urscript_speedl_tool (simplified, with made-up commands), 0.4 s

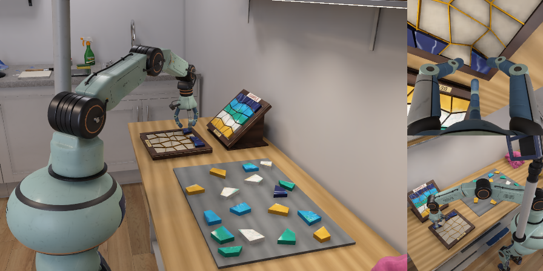R -65 590 1667, 4 100 4, -28 -3 96, 50, tips 0 -33 146, 29 16 146, -29 16 147. Base. Camera 654, 1 36 93, 100 -1 0

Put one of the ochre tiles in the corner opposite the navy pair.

speedl(in_tool([-0.034, -0.179, -0.033, 0.00, 0.02, 0.07]), a=5)
rq_move(162)
set_thumb([0.000, 0.000, 0.000])
set_index([0.002, 0.002, 0.000])
set_middle([0.000, 0.000, 0.000])
set_base([0.000, 0.000, 0.000])
